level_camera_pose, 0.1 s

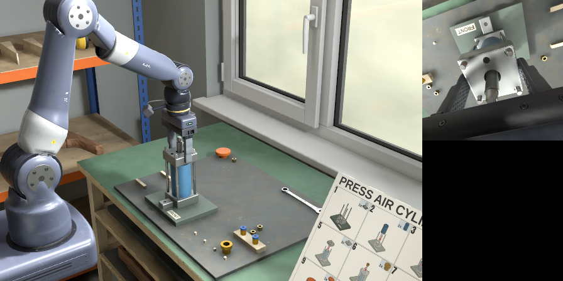R -98 645 1383, 0 100 0, -56 0 83, 71. Base. Camera 826, -1 40 92, 100 2 0
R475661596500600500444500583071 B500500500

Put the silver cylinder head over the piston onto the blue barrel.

R476663596500600500444500583062
